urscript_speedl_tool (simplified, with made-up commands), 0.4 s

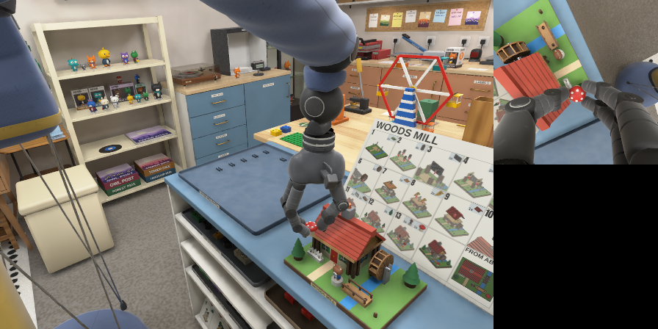R 115 409 551, -4 100 0, -100 -4 -7, 18, tips 0 -21 176, 15 19 178, -15 20 178. Camera 544, -3 43 90, 100 7 0

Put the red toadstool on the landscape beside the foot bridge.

speedl(in_tool([0.199, -0.110, 0.006, -0.02, 0.03, -0.68]), a=5)
rq_move(249)
set_thumb([0.000, 0.000, 0.000])
set_index([0.000, 0.000, 0.000])
set_middle([0.000, 0.000, 0.000])
